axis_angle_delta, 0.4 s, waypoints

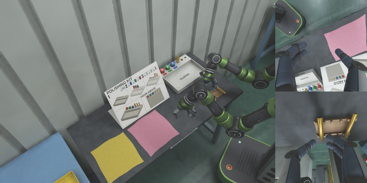R 481 -2 948, -31 12 -94, -35 -94 0, 26, tips 0 -22 145, 12 21 147, -12 21 147. L 525 342 1061, 0 0 -100, 77 64 0, 76, tips 0 47 146, 12 -46 147, -12 -46 147. Base. Camera 252 1104 2321, 38 -49 -78, -84 -53 -8

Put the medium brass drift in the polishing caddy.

right position: 0.0 -0.1 -5.6; rotation: 0.45 0.38 -0.81 0.3; thumb: 0.0 0.0 0.0; index: 0.0 0.0 0.0; middle: 0.0 0.0 0.0
left position: 0.0 0.0 0.0; gripper: 7.6; thumb: 0.0 0.0 0.0; index: 0.0 0.0 0.0; middle: 0.0 0.0 0.0
base: 0.0 0.0 0.0
